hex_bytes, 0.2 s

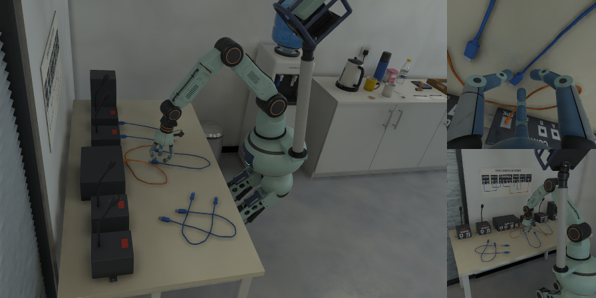R -146 1033 1466, -13 99 0, 13 2 -99, 35, tips 0 -26 146, 22 13 146, -22 13 146. Base. Camera 1821, 8 54 84, 99 -14 0

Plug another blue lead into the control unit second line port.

7808198A18078247C5D2F80080480A7FA7FD7FE8067FD7FF800800800
